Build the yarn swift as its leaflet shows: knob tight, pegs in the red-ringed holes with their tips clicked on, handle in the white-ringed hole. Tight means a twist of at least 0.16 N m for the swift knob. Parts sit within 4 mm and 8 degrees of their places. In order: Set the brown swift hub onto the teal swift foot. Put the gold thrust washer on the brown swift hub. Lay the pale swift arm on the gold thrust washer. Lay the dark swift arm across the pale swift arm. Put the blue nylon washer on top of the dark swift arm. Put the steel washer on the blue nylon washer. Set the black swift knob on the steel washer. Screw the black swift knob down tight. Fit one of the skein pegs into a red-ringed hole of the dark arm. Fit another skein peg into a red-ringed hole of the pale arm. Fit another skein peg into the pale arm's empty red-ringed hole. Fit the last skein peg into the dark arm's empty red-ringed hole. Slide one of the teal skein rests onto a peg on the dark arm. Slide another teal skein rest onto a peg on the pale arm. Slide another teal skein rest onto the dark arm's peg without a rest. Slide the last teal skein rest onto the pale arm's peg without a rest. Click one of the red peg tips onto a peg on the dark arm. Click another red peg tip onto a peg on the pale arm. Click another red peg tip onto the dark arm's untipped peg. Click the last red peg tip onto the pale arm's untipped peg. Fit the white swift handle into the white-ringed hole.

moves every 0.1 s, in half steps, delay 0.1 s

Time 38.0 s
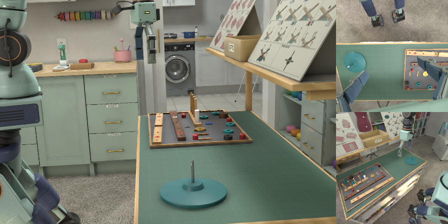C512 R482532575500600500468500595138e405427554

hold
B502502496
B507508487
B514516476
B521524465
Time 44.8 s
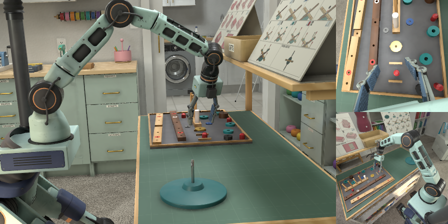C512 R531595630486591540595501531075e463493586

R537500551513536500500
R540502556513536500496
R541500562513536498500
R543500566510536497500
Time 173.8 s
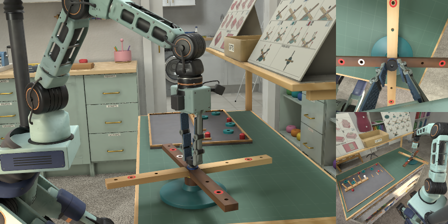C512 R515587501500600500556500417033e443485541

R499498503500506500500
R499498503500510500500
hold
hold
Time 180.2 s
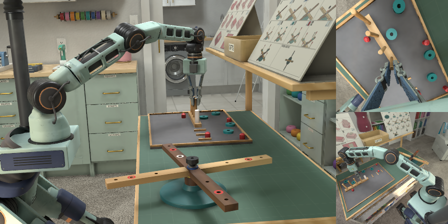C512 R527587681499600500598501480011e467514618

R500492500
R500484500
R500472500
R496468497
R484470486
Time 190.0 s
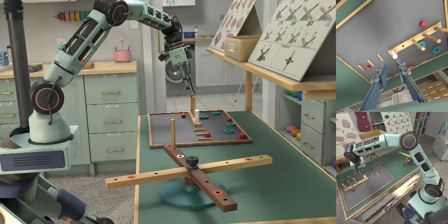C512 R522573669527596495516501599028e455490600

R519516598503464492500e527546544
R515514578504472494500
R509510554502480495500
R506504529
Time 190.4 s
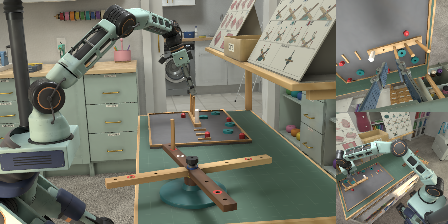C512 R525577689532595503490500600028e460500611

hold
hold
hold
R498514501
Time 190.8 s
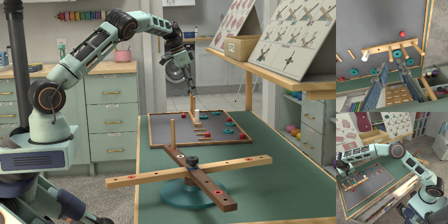C512 R526577693533594504486500599028e460502613

R498530501
R498536501
R498530501
R498526501
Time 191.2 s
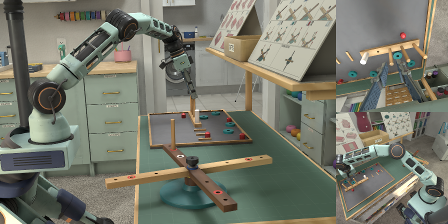C512 R525582693533594505486500599028e461503613

R500520500
R500512500
hold
hold
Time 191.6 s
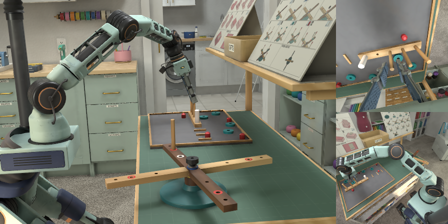C512 R525586693533594505486500599028e461504614

R500500500500498500472
hold
hold
hold
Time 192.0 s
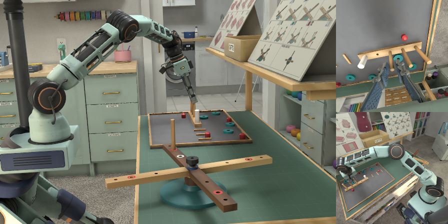C512 R525586693533594505485500599017e461504613

hold
hold
hold
hold
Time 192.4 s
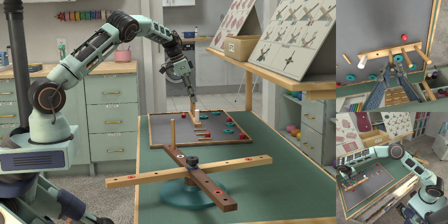C512 R525586693533594505485500599011e461504613

R500492500
R500482500
R500472500
R501466497
R512460480501502497500
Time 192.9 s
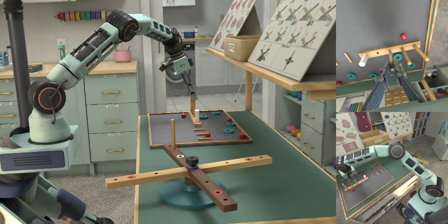C512 R525582693533594505485500599011e460502613

R526458458501502493500
R539462431502500490500
R547466411501500488500e492458432
R547474399502502490500
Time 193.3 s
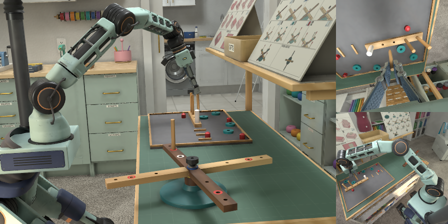C512 R532574682539592506486500599011e458494602

R542480398501502493500
R536484394499504494500
R528486392500504496500
R522490390
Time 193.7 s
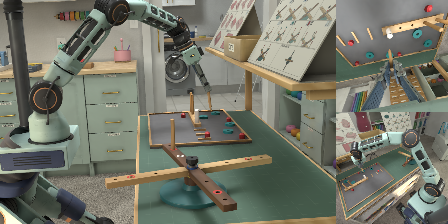C512 R540570663544590506488500599011e456488592

R517492388500502500500e477476438
R512496386499504503500e476478440
R507498386497504504500e474480446
R504498390497504504500
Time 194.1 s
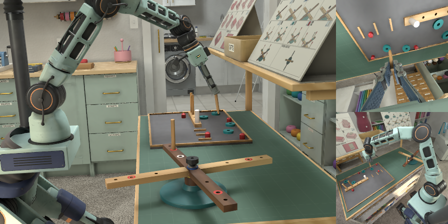C512 R544568635544590505490499599011e449481575

R504498388498504505500
R503498386501504506500
R503500386500504504500
R501502387498504505500
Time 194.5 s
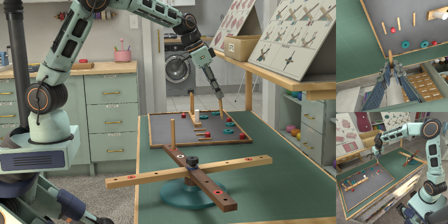C512 R545568614542591504492499600011e444479568

R501500387498504505500e483498457
R502498385498504505500e485502454
R503500386500504504500
R504498390500504504500
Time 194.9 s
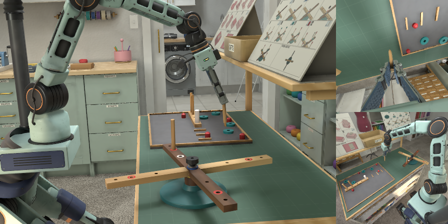C512 R546568586538592502495499600011e439478556

R507498386499504503500
R509498385498504501500
R509500385498504501500
R512498386499504503500e505518453
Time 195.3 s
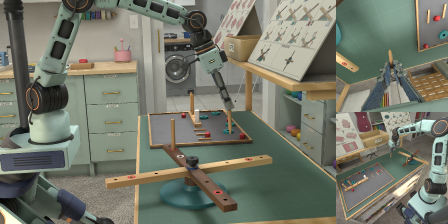C512 R548567565537593502498499600011e438479550

R512500386499504503500e508522449
R510502383499504503500e507526452
R510502387498504501500
R510504387498504501500
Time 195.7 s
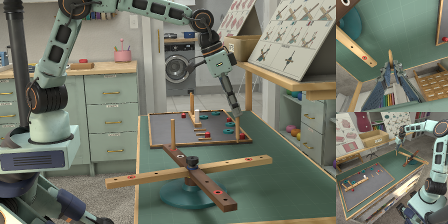C512 R551567541535594501500499600011e440484540

R509506390498504501500
R507506413500504500500
R506504436
R502502468
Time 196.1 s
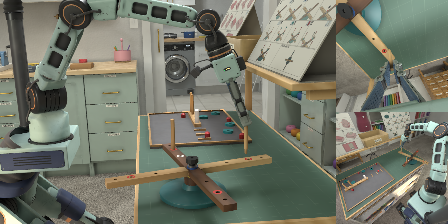C512 R553568517534594500503499600011e443492530

hold
R501498502
hold
hold
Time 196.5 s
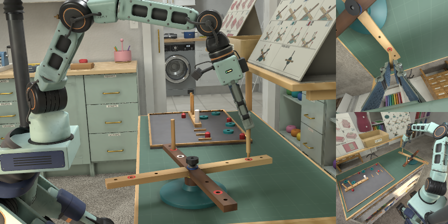C512 R553568514534594499503499600011e443492530

R501502502
R501504502
R501508502
R500512500
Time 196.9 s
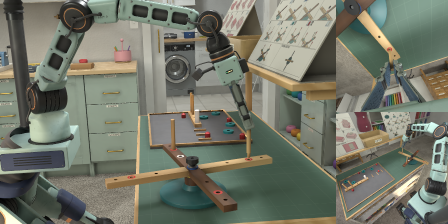C512 R553569514534594499503499600011e443492530

R500518500
R500520500
R503518501499500503500
R505516502498500505500
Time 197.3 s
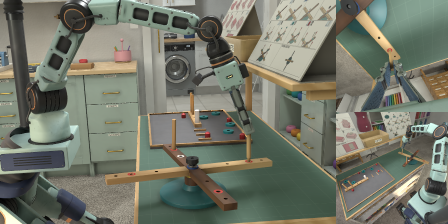C512 R554573514534594499503500600011e444492529

hold
R503504501501500502500
hold
hold
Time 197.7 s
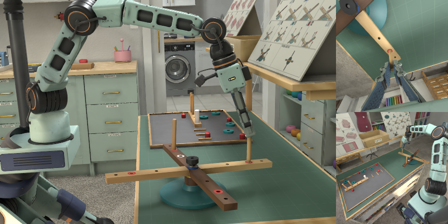C512 R554574514531595499503500600011e446494529

R504510503499500503500
R506518504497500508500
R507520501
R504516500500500504500
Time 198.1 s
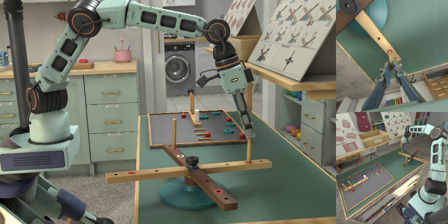C512 R555576515528596498503502600011e449495530

R502512499
hold
R501510502500500500500
hold
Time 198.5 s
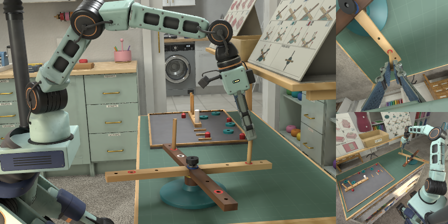C512 R555576515527596498503502600011e450497530

R500508500
R497500499501500497500
R495492498503500492500
R492486497504500491500
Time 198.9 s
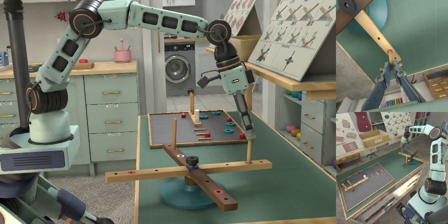C512 R555576515529596498503501600011e449496530

R492484497503500492500e472488490
R495490498502500495500
R497496499501500497517
hold
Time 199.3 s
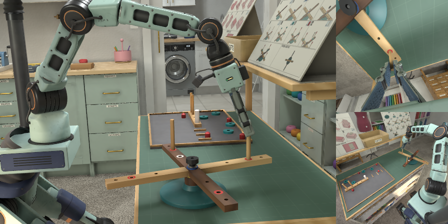C512 R553573514534594500503499600011e444493528

hold
hold
R500498500
R499478498
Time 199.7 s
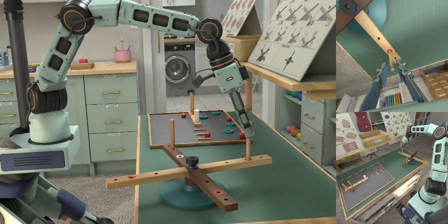C512 R553573514534594500503499600028e444493528

R495456498500498500500
R479436504500492500500
R464428509500486500500
R454444533500482500500
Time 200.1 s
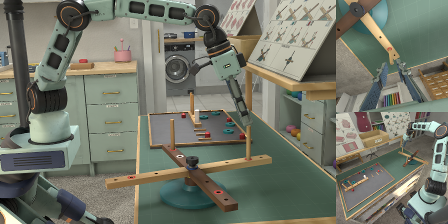C512 R551563514534594501499499600028e441491530

R450468557500480500500
R459490582501480502500
R468500600501482502500e468470530
R479508608501484502500e479474533
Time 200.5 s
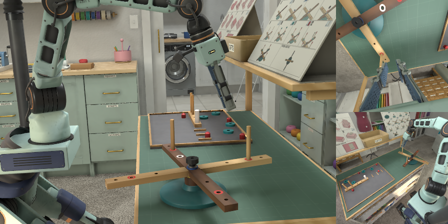C512 R540557531534594506483499599028e429481536

R483510607501488502500e489478535
R488510614501488502500e496482536
R493510609501490502500e499488534
R493510609501492502500e504490534
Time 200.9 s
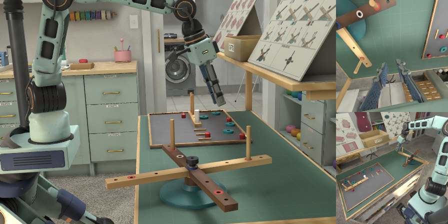C512 R537559552532594509476500597028e428477542

R495512608500492500500e507492530
R495510608500492500500
R496512610501492502500
R496512612501492502500
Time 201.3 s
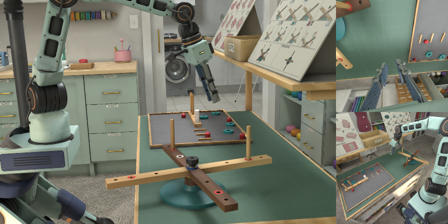C512 R535562579531594510470500595028e430475552

R497512609501492502500
R496512607500492500500
R498512611500492500500e531508522
R497512609500492500500
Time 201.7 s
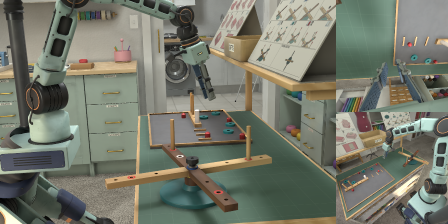C512 R534565602530595511464500593028e436476558

R497512609503492501500
R494512611502492499500
R494512611500492500500
R495510608500492500500
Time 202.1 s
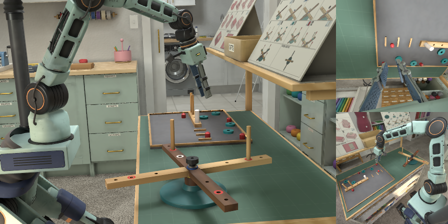C512 R532567626529595513459500591028e444479566

R496512610500490500500
R493510609500490500500e543526541
R491512610501490502500
R490512608503490501500
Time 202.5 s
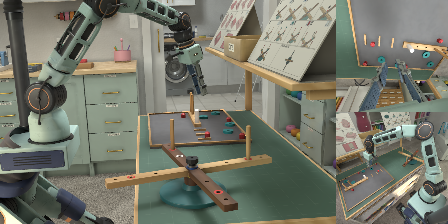C512 R531569647527595515453500588028e451483573

R489512611502490499500
R488510609500490500500
R490512608500490500500
R492514607500490500500
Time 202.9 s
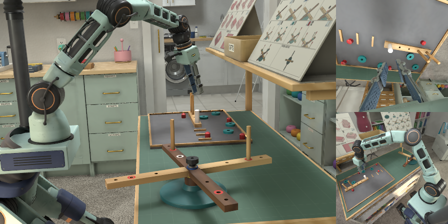C512 R528572671525595516446500584028e459490587

R492516607500492500500e526552572
R491516610502490499500
R494518606502490499500
R495514583500494500500
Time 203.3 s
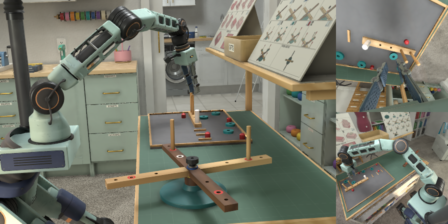C512 R526575694523596518440499580028e465501604

R497510560500496500500
R499504530
hold
R500500500
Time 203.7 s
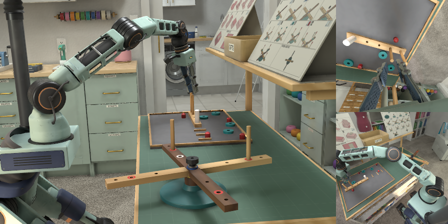C512 R525577705523596518438500579028e465510616

hold
R500502500
R498514501
R498528501
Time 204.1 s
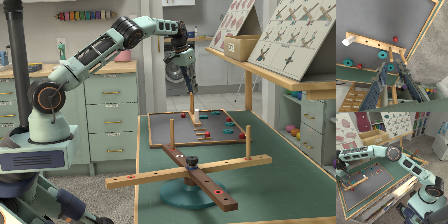C512 R525577705523596519438499579028e465510616

R496534502
R496532502
R498526501
R500520500
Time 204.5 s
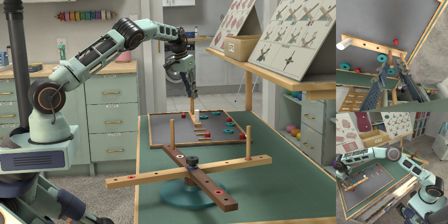C512 R524585705523596518438499579028e466511616

R502510499
hold
hold
R500500500500500500472
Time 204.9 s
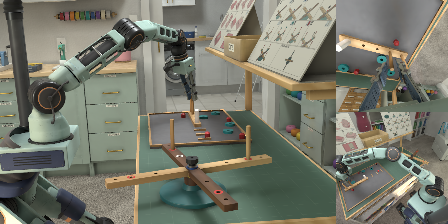C512 R524586705523596519438499579028e466511616

hold
hold
hold
hold
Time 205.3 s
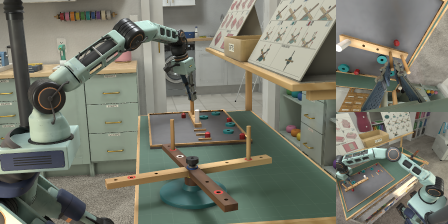C512 R524586705523596519438499579011e466511616

hold
hold
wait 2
Re485488510
R498500501e472478519
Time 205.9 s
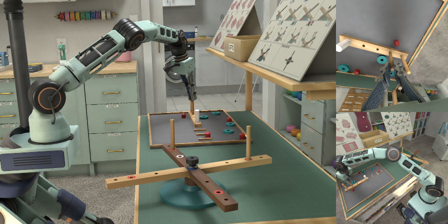C512 R524586705523596519438499579011e465510616

Re469478523
Re469482523
Re470486524
Re470488524
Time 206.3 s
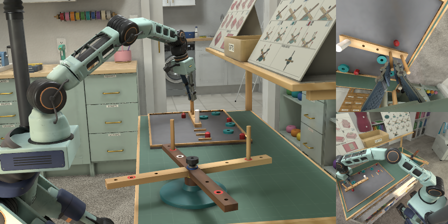C512 R524586705522596519439499579011e458506621

Re470490524
R498500501499498498500e471494526
Re471496526
Re473498527
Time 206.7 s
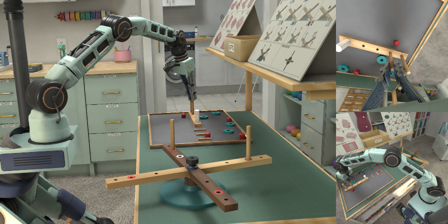C512 R524586705523596519438499578011e452505626

Re473500527
Re472502528
R498500501e473504530
Re474506529
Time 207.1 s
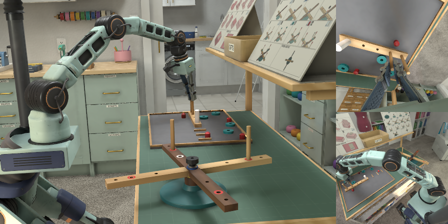C512 R524586705523596519438499578011e448505631

Re476508528
R498492501
R498484501
R498472501
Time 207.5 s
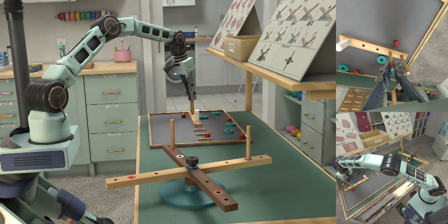C512 R524586705523595519438500579011e443506635

R499466498
R495462482
R490466458
R482470430498502501500
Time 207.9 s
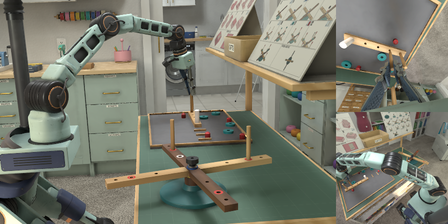C512 R523578703523595519438499579011e440500631

R476474409e458432452
R472480397499502503500e454430445
R469484395499504503500e459436438
R470488397e464446438
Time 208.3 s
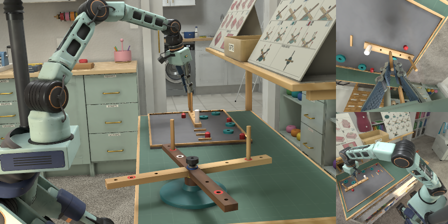C512 R518573683523595519439499580011e431485619

R471490396496502502500
R471490396496502502500
R471490396
R470490397499502503500
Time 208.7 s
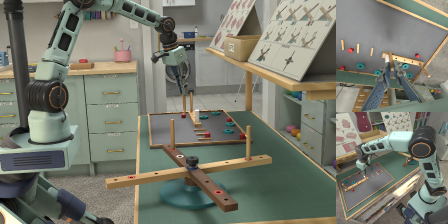C512 R513571663523596518441499581011e425477608

R471492396499504503500
R470492394496504502500
R469492395496502502500
R469492395
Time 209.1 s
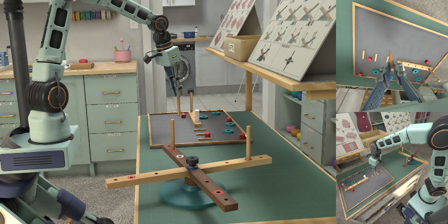C512 R507569640523596517442499582011e417470593

R471492396497504504500
R471492396
R470492397
R470492397498502501500
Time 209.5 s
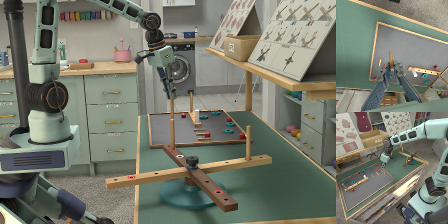C512 R500568617522596516444499583011e409467578

R471492396498504501500
R474492396e459502447
R471494396498502501500
R472496397498504501500
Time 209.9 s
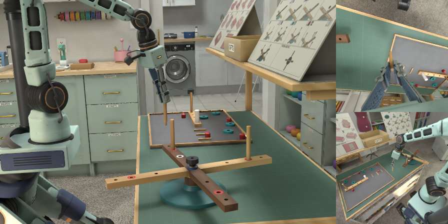C512 R494566594522596516445499584011e399467566

R472496393
R475496394
R476496396498502501500
R475496394498504501500
